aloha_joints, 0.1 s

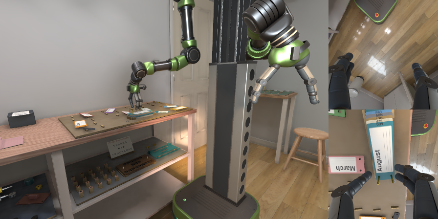R joints 18 -14 97 -40 -73 -99, 348 -379 85, 0 0 -100, 1 100 0, 50, tips 0 -34 145, 12 33 147, -12 34 146. L joints 22 -11 116 -42 -110 -89, 322 391 214, 0 0 -100, -58 82 0, 126, tips 0 75 145, 12 -74 147, -12 -74 147. Torso joints 839. Base. Camera 872 527 295, -63 -74 -22, -76 65 -3
[0.380, -0.200, 2.030, -0.729, -1.919, -1.560, 1.00, 0.000, 0.075, 0.145, 0.012, -0.074, 0.147, -0.012, -0.074, 0.147, 0.316, -0.247, 1.695, -0.693, -1.277, -1.727, 0.40, 0.000, -0.034, 0.145, 0.012, 0.033, 0.147, -0.012, 0.034, 0.146, 0.839, 0.000, 0.000, 0.000]

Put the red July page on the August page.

[0.380, -0.200, 2.030, -0.729, -1.919, -1.560, 1.00, 0.000, 0.075, 0.145, 0.012, -0.074, 0.147, -0.012, -0.074, 0.147, 0.429, -0.254, 1.760, -0.681, -1.331, -1.726, 0.39, 0.000, -0.034, 0.146, 0.012, 0.034, 0.147, -0.012, 0.033, 0.146, 0.839, 0.000, 0.000, 0.000]
